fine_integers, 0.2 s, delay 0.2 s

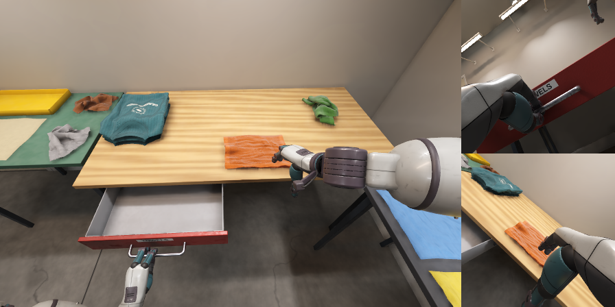R 537 -188 956, 10 3 -99, 95 28 10, 119, tips 22 -12 152, 30 128 154, 6 128 155. L 344 292 720, 82 3 -58, -57 -4 -82, 0, tips 22 -52 152, 31 -65 154, 7 -64 152. Base. Head 0 49. Camera 159 1 1498, 66 0 -75, 0 -100 0
53693,-18831,95642,18386,24670,1221,11900,2158,-1188,15236,3008,12754,15397,589,12835,15488,34373,29191,71999,-16927,15903,-8429,0,2207,-5158,15151,3147,-6492,15387,689,-6354,15227,0,0,0,0,8505

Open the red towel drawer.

53649,-18864,95666,18383,24664,1226,11851,2153,-1199,15232,3010,12760,15395,579,12814,15521,33466,29065,72213,-16898,15930,-8404,0,2589,-8257,13642,2838,-4290,14310,698,-5719,14873,-3,-4,1,-4,8505
